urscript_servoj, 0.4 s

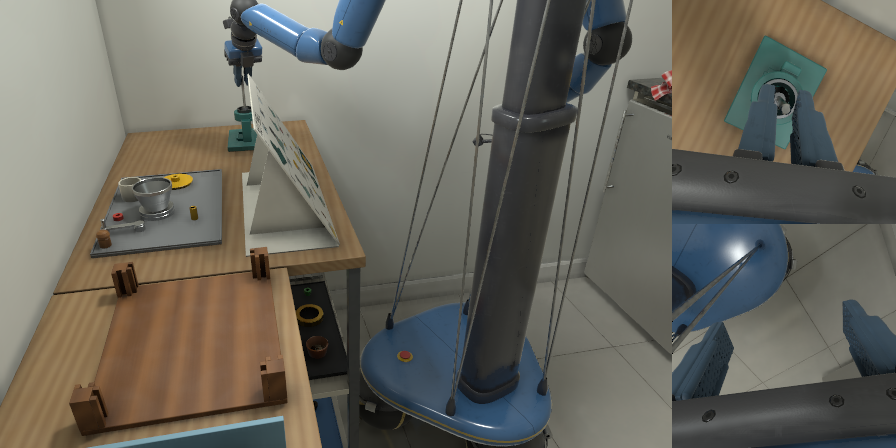R joints -1 -36 86 0 -45 131, 143 -215 739, 10 0 -99, 76 -64 8, 94. L joints 24 20 88 11 -85 154, 607 400 1042, 43 -3 -90, -6 -100 0, 18. Torso joints 845. Base. Camera -874 897 1420, 77 -41 -49, -48 -88 -2
servoj([-0.0218, -0.6211, 1.5003, -0.0064, -0.7778, 2.2913]) # right
rq_move(0) # right
servoj([0.4138, 0.3468, 1.5410, 0.1972, -1.4897, 2.6964]) # left
rq_move(207) # left
set_torso([0.845])
set_base([0.000, 0.000, 0.0000])

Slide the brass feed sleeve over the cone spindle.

servoj([-0.0211, -0.6214, 1.5005, -0.0063, -0.7777, 2.2905]) # right
servoj([0.4156, 0.3665, 1.5994, 0.2007, -1.5695, 2.7025]) # left
set_base([0.000, 0.000, -0.0002])
